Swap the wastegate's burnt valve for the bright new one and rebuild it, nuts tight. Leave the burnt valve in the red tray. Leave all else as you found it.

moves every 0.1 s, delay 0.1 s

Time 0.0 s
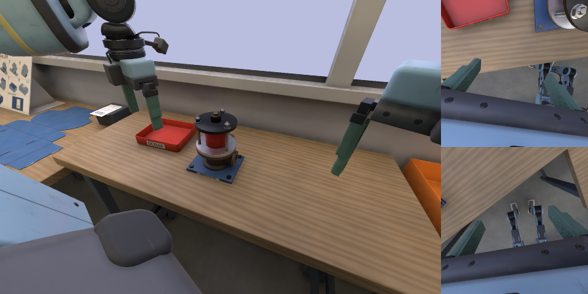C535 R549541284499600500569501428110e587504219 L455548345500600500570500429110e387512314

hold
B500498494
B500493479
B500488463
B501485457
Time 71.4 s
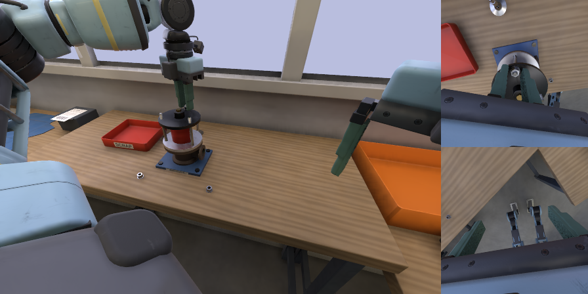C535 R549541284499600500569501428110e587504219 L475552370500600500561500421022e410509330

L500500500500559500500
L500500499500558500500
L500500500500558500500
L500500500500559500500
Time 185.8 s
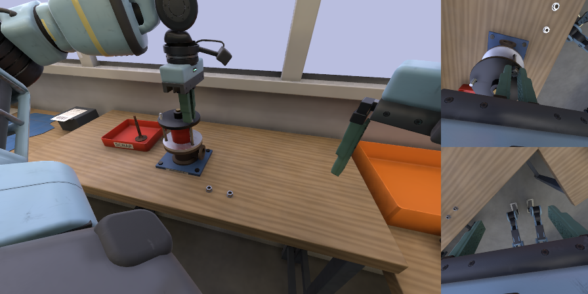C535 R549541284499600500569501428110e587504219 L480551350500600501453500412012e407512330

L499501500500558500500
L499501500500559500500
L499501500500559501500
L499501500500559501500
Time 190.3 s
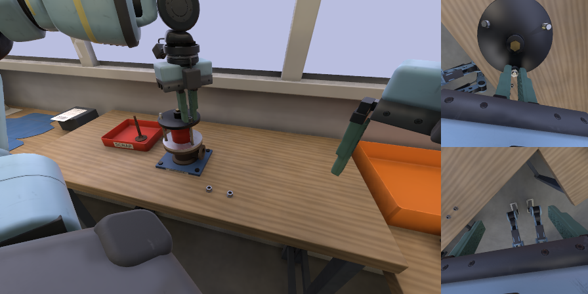C535 R549540284499600500569501428110e587504219 L480551350500600501593500536012e408501324

L500500500499559501500
L500500500499559501500
L500500500500558500500
L500500500500558500500
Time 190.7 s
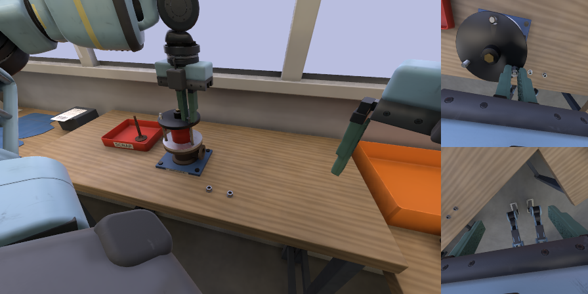C535 R549540284499600500569501428110e587504219 L480551350500600501586501449012e407506327

L500501500499559500500
L500501501500559501500
L500501501500559501500
L500501501500559500500
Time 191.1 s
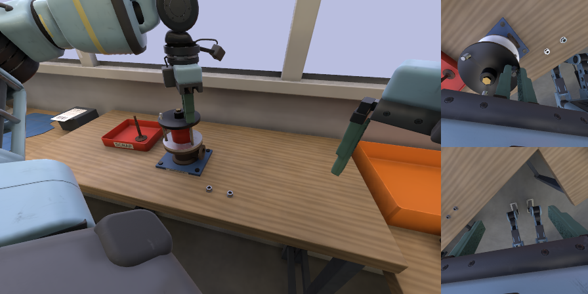C535 R549540284499600500569501428110e587504219 L480551350499600500514501401012e407509329

L500501501500559500500
L500501501500559500500e501509505
L500501501500558500500
L500501501500558501500
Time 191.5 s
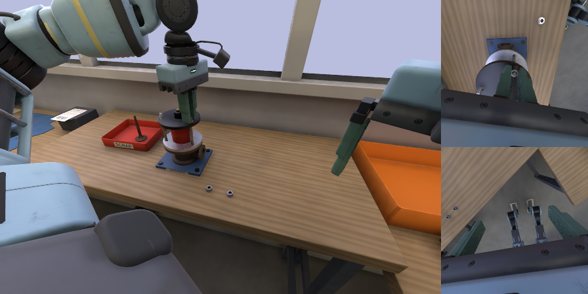C535 R549540284499600500569501428110e587504219 L480551350500600500431500427012e407513331

L500501501500559501500
L500501501500559500500
L500501501500559500500
L500501501500559500500
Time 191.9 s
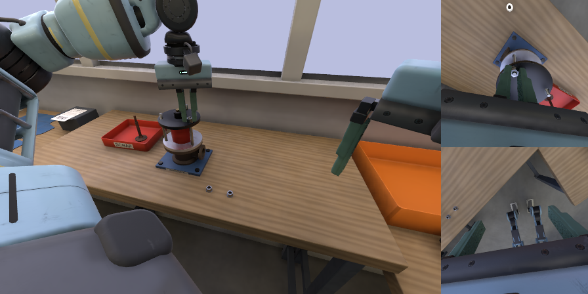C535 R549540284499600500569501428110e587504219 L480551350500600501400499509012e408515332

L500501501500559500500e501507504
L500501501500558500500
L500501501500551500500
L500501501500542501510
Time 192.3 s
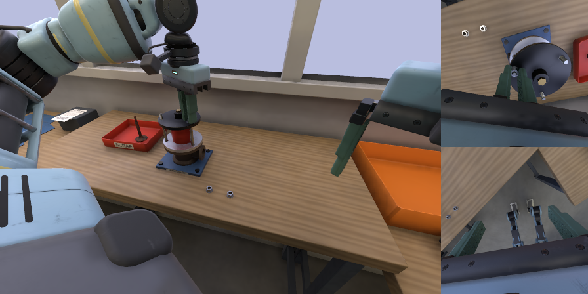C535 R549541284499600500569501428110e587504219 L480552350500600501441499580012e408517333

L500501501500525501500
hold
hold
hold
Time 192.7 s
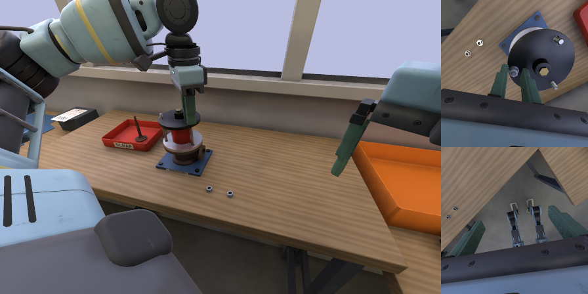C535 R549541284499600500569501428110e587504219 L480552351499600501460499592022e408517334

hold
L500500500500475499500
L500500500500450499500e500499499
L500500500500442500500
L500500500500441500500
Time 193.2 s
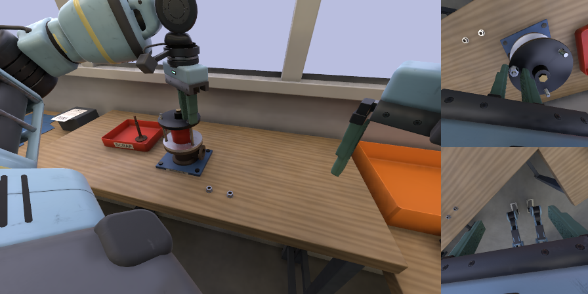C535 R549541284499600500569501428110e587504219 L480552350500600500422500562022e408516333

L500499500500441500500
L500500499500441500500
L500500499500441500500e500497499
L500500500500442500500
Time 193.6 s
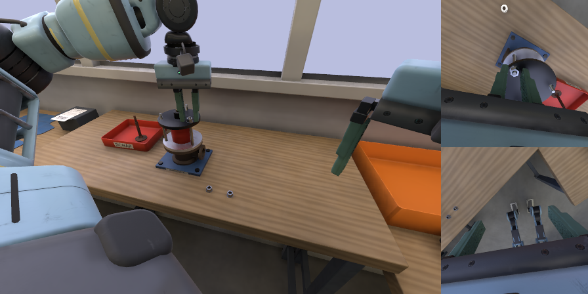C535 R549540284499600500569501428110e587504219 L480552350500600500403500477022e408514332

L500500501501442500500
L500500500501441500500
L500500499500441500500
L500500500500441500500
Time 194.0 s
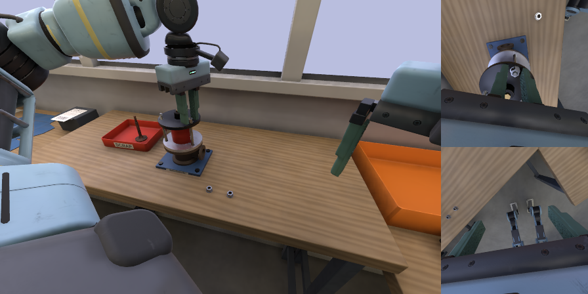C535 R549541284499600500569501428110e587504219 L480552350499600501457500410022e407512330

L500500500500441500500e500495497
L500500500500441499500
L500500500501441500500
L500499500501441500500
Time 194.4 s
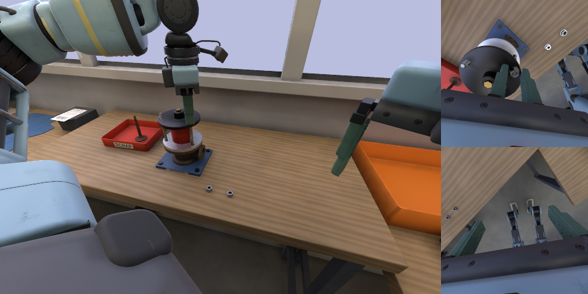C535 R549541284499600500569501428110e587504219 L480552350500600500544500410022e407508328

L500500500500442499500
L500500500500442499500e500493496
L500500500500441500500
L500500500500441500500
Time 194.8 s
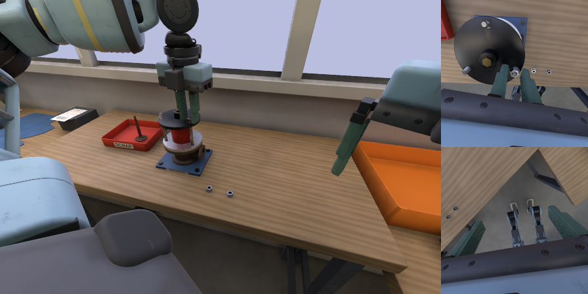C535 R549541284499600500569501428110e587504219 L480552350500600500598501478022e408504326

L500499500500441500500
L500499500501441499500
L500500500501442499500
L500500500500446500478
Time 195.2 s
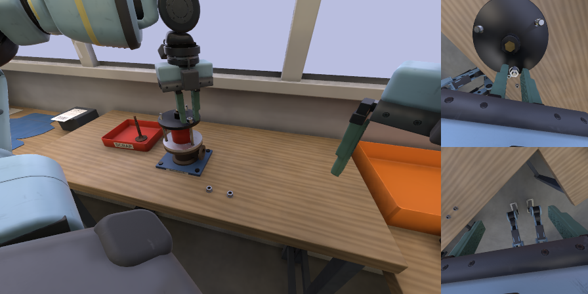C535 R549541284499600500569501428110e587504219 L480552350500600501578500563022e408498322

L500500500500466500500
L500500500500492500500
L500500500500523500500
L500500500500547500500
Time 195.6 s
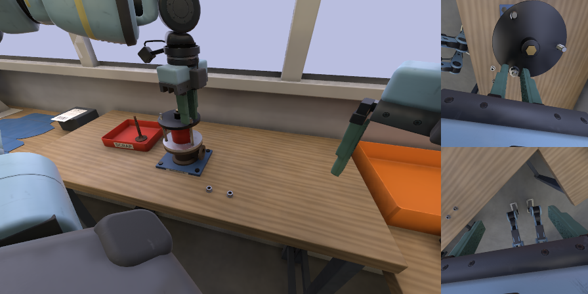C535 R549541284499600500569501428110e587504219 L480552350499600500552500585022e409497321

L500501500500557500500
L500501500500559500500
L500501500499559501500
L500501500499559501500
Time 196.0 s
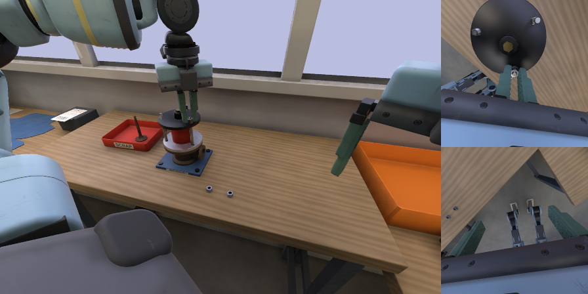C535 R549541284499600500569501428110e587504219 L480552350500600501599500516012e408503325

L500501500500559500500
L500501500500559500500
L500501500500558501500
L500501500500558501500e500512507
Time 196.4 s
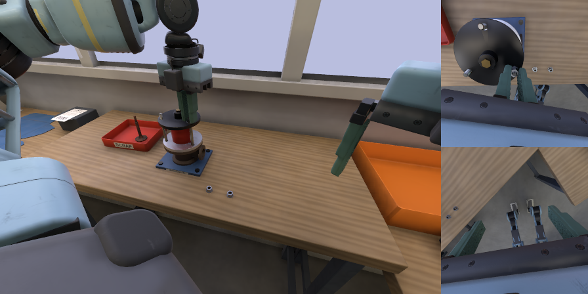C535 R549541284499600500569501428110e587504219 L480552350500600501574501433012e407508328

L500501500499559501500
L500501500499559500500
L500501500500559500500
L500501500500559500500
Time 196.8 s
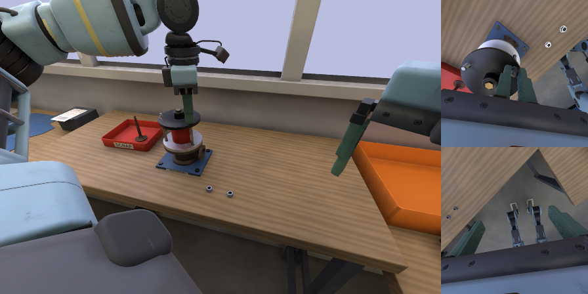C535 R549541284499600500569501428110e587504219 L480552350500600500494500400012e407512330

L500501500500559500500
L500501500500559500500
L500501500500559501500
L500501500500558501500
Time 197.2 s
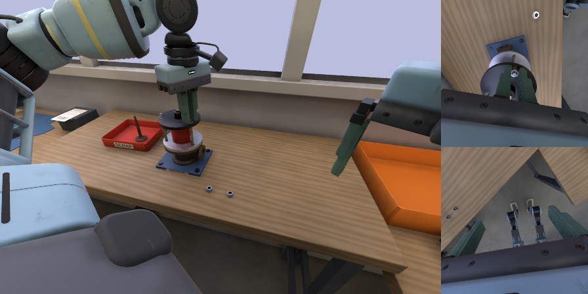C535 R549541284499600500569501428110e587504219 L480552350500600500418500443012e408514332

L500501500499558500500e501508504
L500501500499559500500
L500501500500559500500
L500501500500559500500
